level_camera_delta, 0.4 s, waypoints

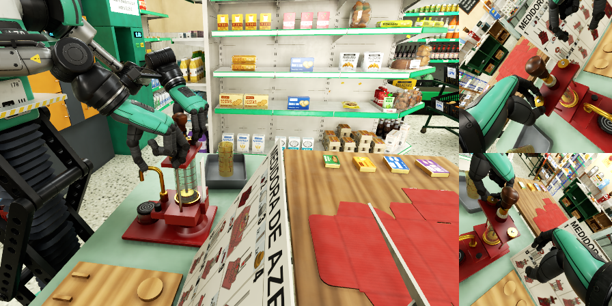R -141 224 449, 1 100 0, 95 -1 32, 44, tips 15 17 124, 24 76 125, 6 77 125, -10 40 66, -22 39 60. L -108 247 648, 1 100 0, -80 0 60, 12, tips 22 -31 123, 26 -66 126, 5 -50 120, -10 -43 56, -22 -42 51. Camera 1255, -1 41 91, 100 1 0

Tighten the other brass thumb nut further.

R502501498500500500501t500500500i499500500m500500500r500499499l500500500 L502500495500502500502t503503500i498499499m500500499r500501500l500500500
